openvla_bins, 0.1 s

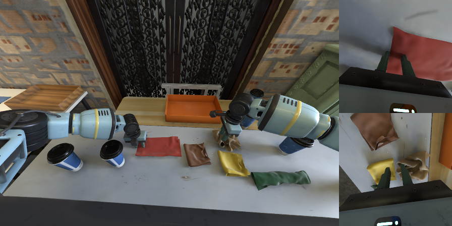R 274 115 578, 0 71 70, 6 -70 71, 28. L -178 196 676, 4 71 71, 100 -3 -2, 33. Base. Head 3 45. Camera 630, 0 -71 -71

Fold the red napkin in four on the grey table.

128 128 128 128 128 128 64 128 128 128 128 128 128 76 128 128 128 128 128
